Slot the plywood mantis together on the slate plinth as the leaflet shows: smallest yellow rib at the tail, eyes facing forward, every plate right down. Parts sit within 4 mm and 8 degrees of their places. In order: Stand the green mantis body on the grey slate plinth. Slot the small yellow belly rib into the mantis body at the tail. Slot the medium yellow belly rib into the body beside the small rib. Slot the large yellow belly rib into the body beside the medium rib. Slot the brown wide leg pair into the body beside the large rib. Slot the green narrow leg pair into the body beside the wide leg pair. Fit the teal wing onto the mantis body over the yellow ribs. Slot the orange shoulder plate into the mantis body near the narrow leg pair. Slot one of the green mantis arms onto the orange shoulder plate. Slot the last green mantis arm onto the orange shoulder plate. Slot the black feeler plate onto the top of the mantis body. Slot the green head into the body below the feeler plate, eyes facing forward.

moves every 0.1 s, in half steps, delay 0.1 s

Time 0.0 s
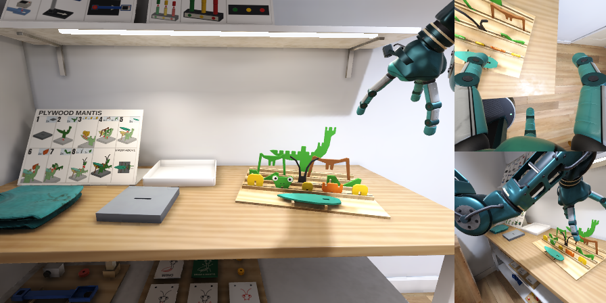C514 R609506385519588543592500460148t500416653i573542653m427542653e577486308

hold
R492500512501498499500t500506500i495497500m505497500
R477500531501494496500t500512500i490494500m510494500
R466498545502488491500t500511500i490494500m510494500
R462500550502480486500t500508500i491495500m509495500
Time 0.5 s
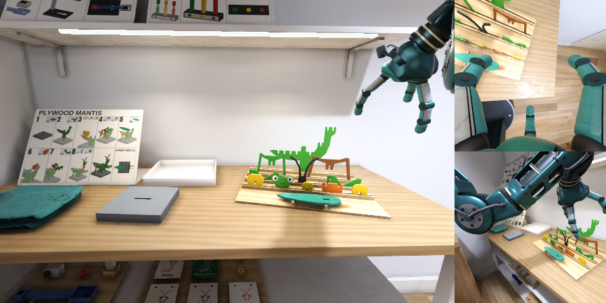C514 R606506389520587545593498463133t500425653i565537653m435537653e576486310

R465500547503472481500t500506500i491495500m509495500
R466500542503468481500t500505500i491495500m509495500
R469498537505468483500t500506500i491495500m509495500
R467498535505468483500t500507500i491495500m509495500
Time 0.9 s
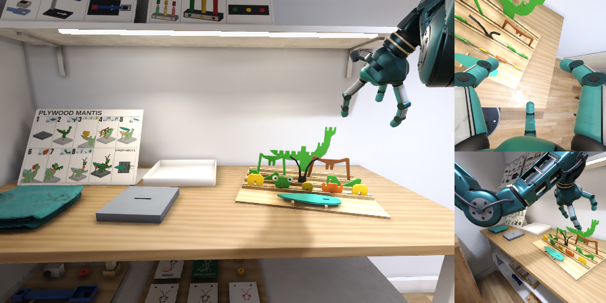C514 R599506399521584550597487481111t500433653i554531653m446531653e573484315

R463498540505468483500t500508500i490494500m510494500
R458500543506468484500t500508500i490494500m510494500
R454500547507472487500t500508500i490494500m510494500
R452498549504480490500t500508500i490494500m510494500
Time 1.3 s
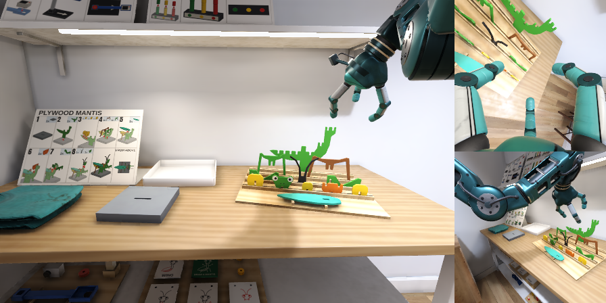C514 R592506407518579558597476503086t500443653i542524653m458524653e571481320

R463496537t500508500i489494500m511494500
R482498516t500510500i489494500m511494500
R497500503500500500500t500512500i489493500m511494500
Rt500512500i490494500m510494500
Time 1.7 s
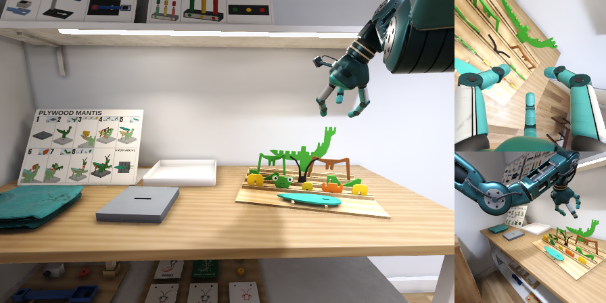C514 R585505414517578560596473509059t500455653i530517653m470517653e568479324

Rt500513499i495497499m505497499
Rt500513499i496498499m504498499
Rt500502499i496498499m504498499 B500500497
Rt500505498i489494496m511494496 B500500492
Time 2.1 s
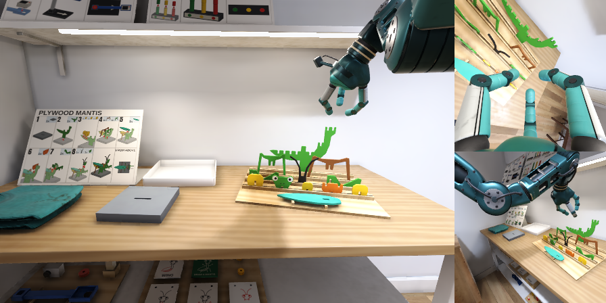C514 R586505414517578560596473509037t500471652i522513652m478513652e568479324

Rt500504500i500500501m501500500 B500500488
Rt500503501i503502501 B501500491
Rt500502501i505503502m495503502 B508500491
Rt500502499i497498498m503498499 B522500486
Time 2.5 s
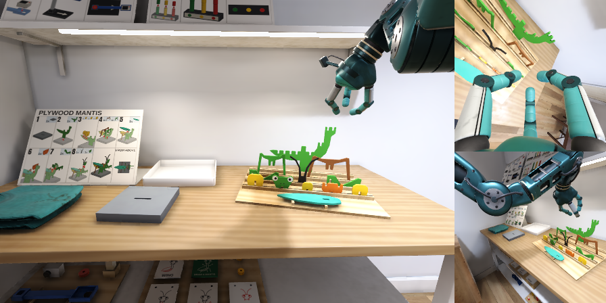C514 R590505413518578560596473506031t500474652i520512652m481511652e570479324

Rt500507497i489494495m510494495 B538499476
R496506510t500501501i501501501m499501501 B551499468
R499508513i505503502m495503502 B558498463
B560498462
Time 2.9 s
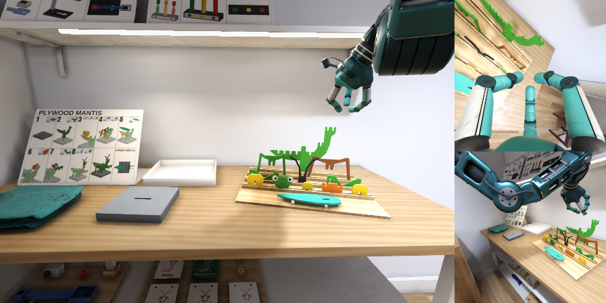C514 R596505425523578558596473499024t500477652i517510651m484509651e570479335

Rt500499500 B555498465
B545499472
B532499479
B516500490
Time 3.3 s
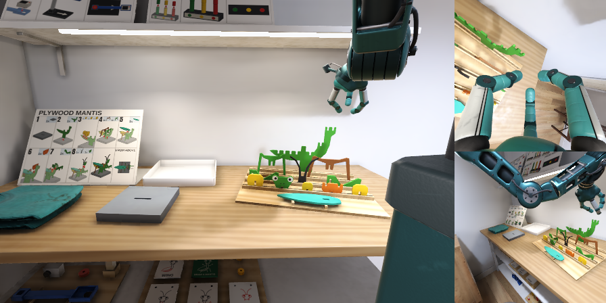C514 R606506441528578555596473490032t500475652i521512652m479512652e571479355

R498496493
hold
hold
hold
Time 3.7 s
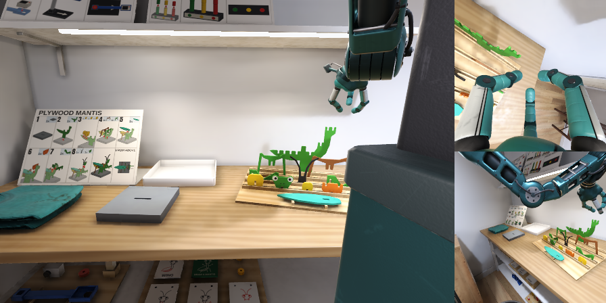C514 R606505442529578555596473489032t500475652i521512652m479512652e571479358

R499502504
hold
hold
hold
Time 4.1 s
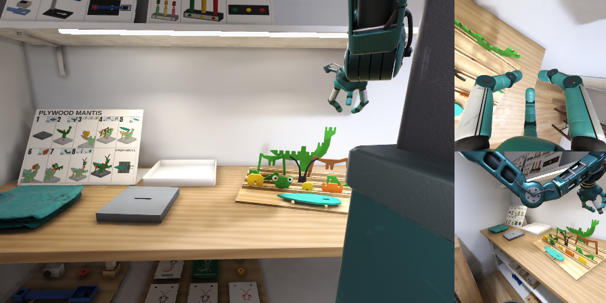C514 R606506443529578555596473489032t500475652i521512652m479512652e571479358

R493482496499498499500
R486470498496496499500
R473466497493494499500
R462476494491494498500
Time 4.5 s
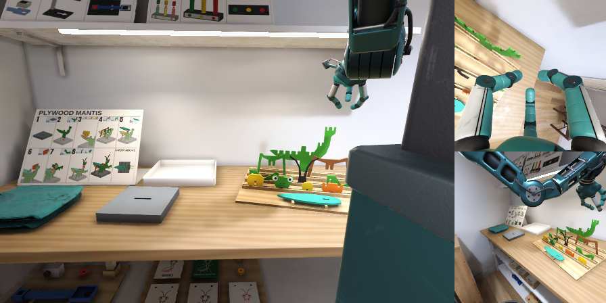C514 R604502442528579554596472491032t500475652i521512652m479512652e571478359

R457480496491494495500
R456482500493494496500
R458482513494496495500
R461486521495496493500
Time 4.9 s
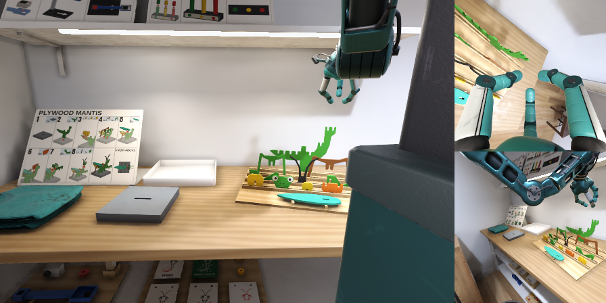C514 R596497441528581551595469497032t500475652i521512652m479512652e568478361

R474490519
hold
hold
hold
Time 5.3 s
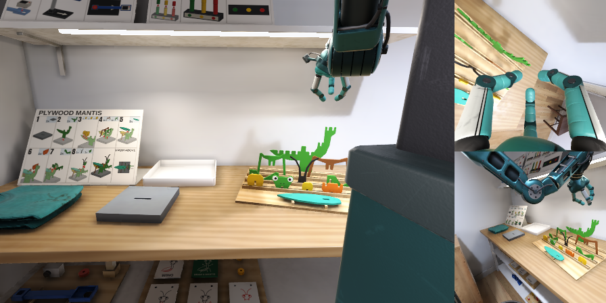C514 R591496445530581550594466499032t500475652i521512652m479512652e565476365

hold
hold
R497504500
R499512499e499512499
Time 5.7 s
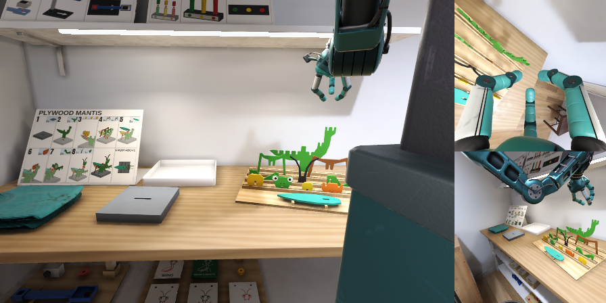C514 R592496444530581550594466499032t500475652i521512652m479512652e565476365

R500522500e500524500
R500534500e500538500
R500544500e500544500
R500556500e498550496
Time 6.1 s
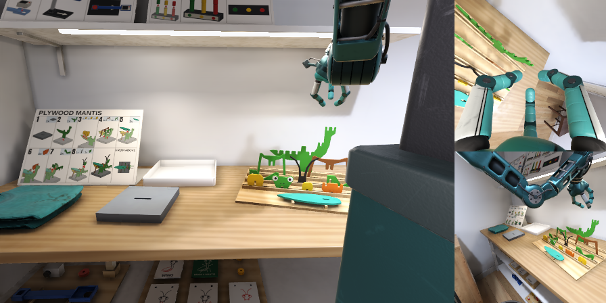C514 R591501444530581550594466499032t500475652i521512652m479512652e565481364

R500554500e498548496
R500548500e499546499
R500546500e499546499
R500546500e500546500
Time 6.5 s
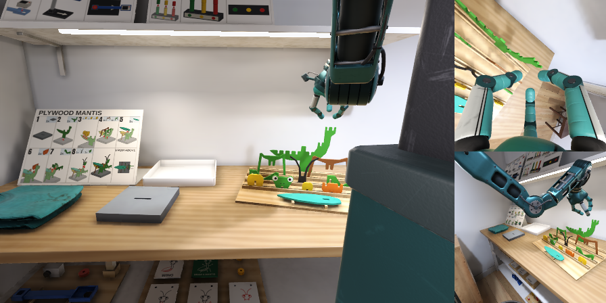C514 R591512444530581550594466499032t500475652i521512652m479512652e565491364

R500546500e500546500
R500544500e500546500
R500544500e500546500
R500546500e500546500
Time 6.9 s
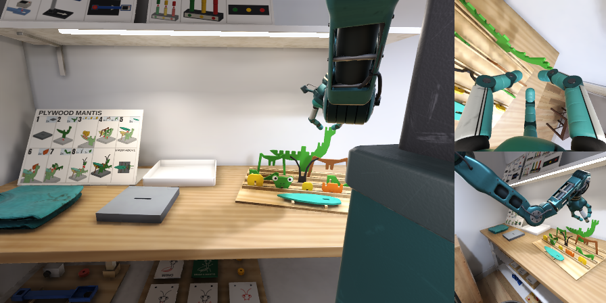C514 R591522444530581550594466499032t500475652i521512652m479512652e565500364

R500544500e500546500
R500544500e500546500
R500544500e500546500
R500546500e499546499
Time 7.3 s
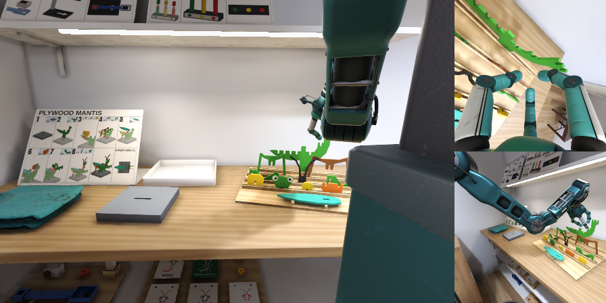C514 R591531444530581550594466499032t500475652i521512652m479512652e565510364

R500544500e499544499
R500538500e500542500
R500528500e502538504
R500514500
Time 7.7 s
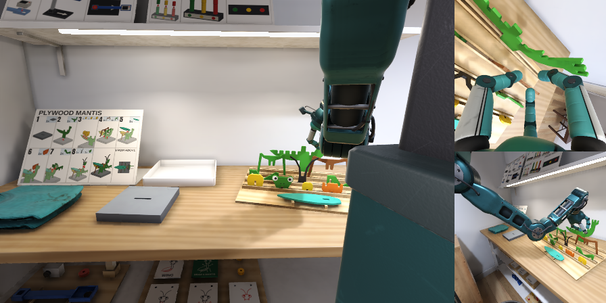C514 R591540444530581550594466499032t500475652i521512652m479512652e565519364

hold
hold
R499502499
hold
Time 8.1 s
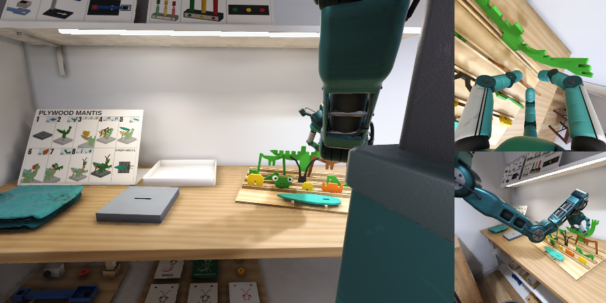C514 R592541444530581550594466499032t500475652i521512652m479512652e565521365

hold
R484500520494496497500
R469498542487492493500
R461498557478488491500
R461502554473484491500
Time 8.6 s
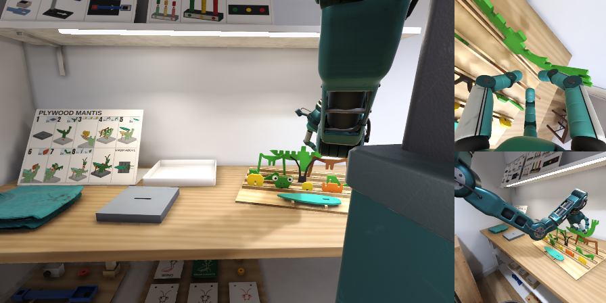C514 R589541448530583548593465503032t500475652i521512652m479512652e564518368

R462504544473482491500
R464506530474484493500
R470510521480486495500
R477514517486490495500
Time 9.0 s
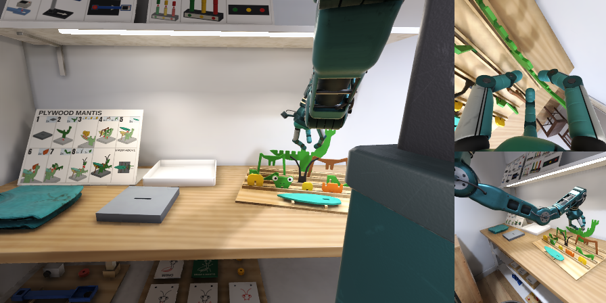C514 R581542457530589534590461521032t500475652i521512652m479512652e560503381

R484522512493492496500
R489524509494496497500
R496518504499498499500
hold
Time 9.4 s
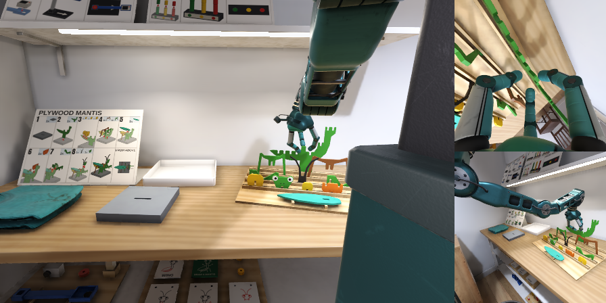C514 R577546460531590529587461529032t500475652i521512652m479512652e558497385

hold
R500500500
hold
hold
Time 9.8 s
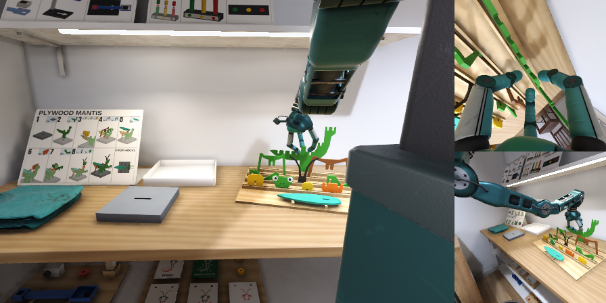C514 R577547460531590530587460529032t500475652i521512652m479512652e557497385

hold
R501512501
R503522506
R503528506
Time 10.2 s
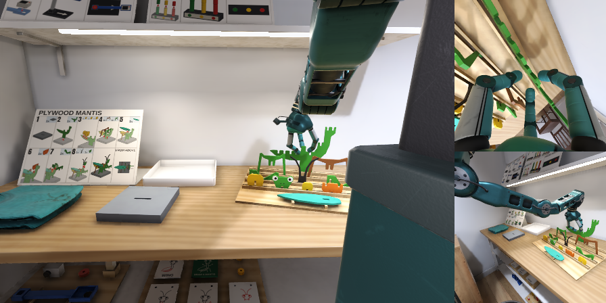C514 R577548460531590530587460529032t500475652i521512652m479512652e557497385

R504524504
R503518503
R503510503500500500500
hold
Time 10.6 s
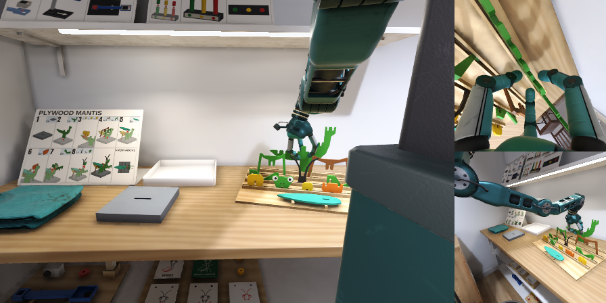C514 R578553461531590530587460529032t500475652i521512652m479512652e558496386

R500502500
hold
Rt500505500i496498500m504498500
hold
Rt500505500i496498500m504498500
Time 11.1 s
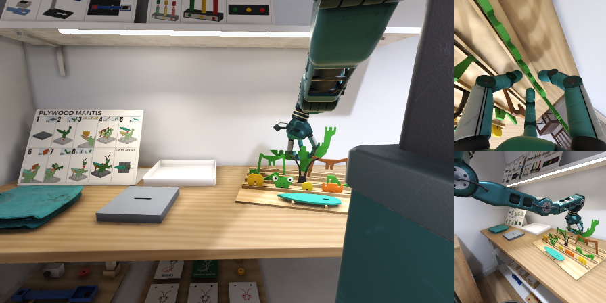C514 R578553461531590529587461529030t500477652i520512652m480512652e558495386

Rt500505500i496498500m504498500
Rt500505500i496498500m504498500
Rt500505500i496498500m504498500
Rt500505500i496498500m504498500
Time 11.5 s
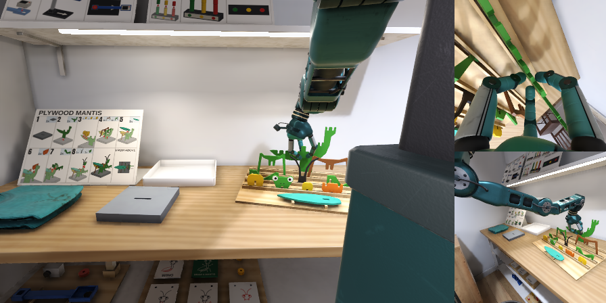C514 R578553461531590529587461529018t500484652i516509652m485509652e558495386

Rt500505500i496498500m504498500
Rt500505500i499500500m504498500
Rt500505500m505497500
Rt500506500m505497500
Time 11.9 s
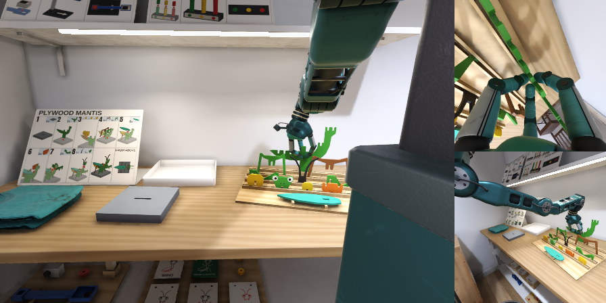C514 R578553461531590529587461529010t500489653i514508653m489507653e558495386

Rm505497500
Rt500502499i496498498m502499499
Rt500507495i488493494m510494493
Rt500513491i480488488m517490487
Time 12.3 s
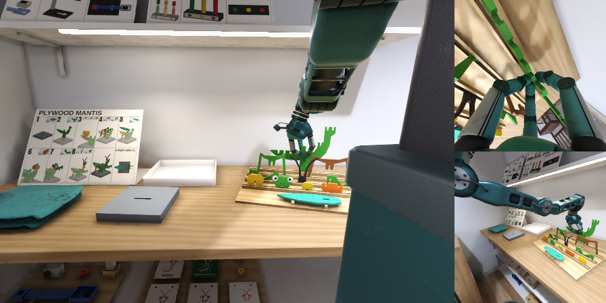C514 R578553461531590529587461529006t500493653i515509654m492505654e558495386

Rt500517489i476486484m522488483
R500496500m521488485
R500488503t500515491
R500478503
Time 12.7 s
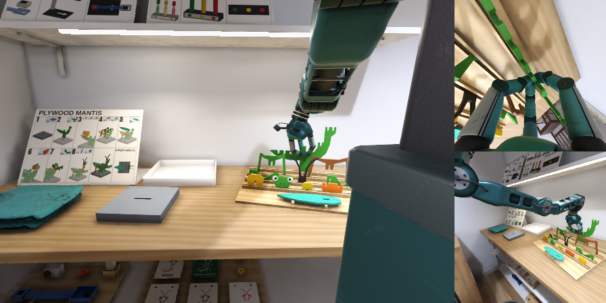C514 R578553461531591529587461529003t500495651i514508653m493504652e558495386

R500468503
R493462499
R479460497
R456464495500498497500i479488486
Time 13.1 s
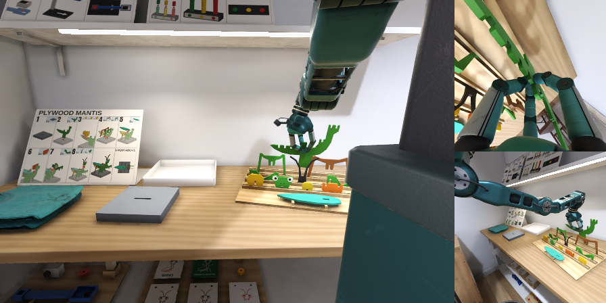C514 R578547461531590529587461529001t500495651i512507652m494504652e558494386

R429470497498498496500
R407476501500498494500
R393480504503498494500
R388482503504498496500
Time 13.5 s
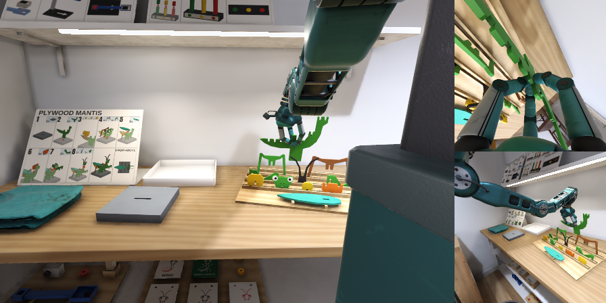C514 R565541461533590530586459530001t500495651i512507652m494504652e550498386

R387484502504498496500
R387488496504498496500
R386490490506498497500
R388490483506498497500
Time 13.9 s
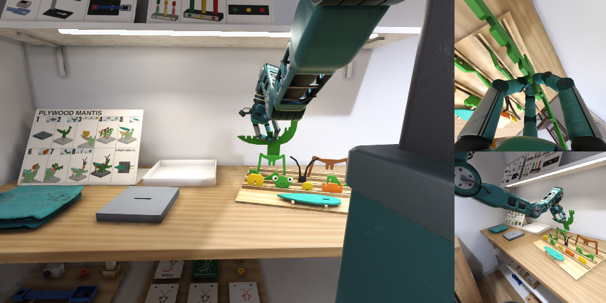C514 R541538462536588533584455530001t500495651i512507652m494504652e536501386

R389494479504498498500
R390498472504498498500
R392498466
R394502459501498499500
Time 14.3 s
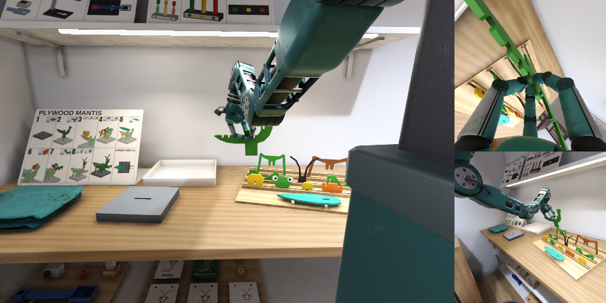C514 R518536458537586536583452529001t500495651i512507652m494504652e523505382

R396504456501498499500
R400508449501498499500
R403512443501498499500
R410514441
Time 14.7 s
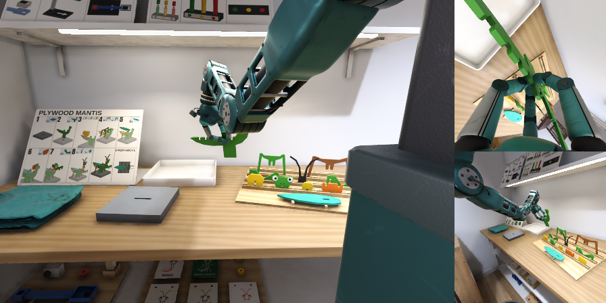C514 R497537449537585538582451530001t500495651i512507652m494504652e511508377

R423514445499498499500
R447510460
R477504481
R496500496
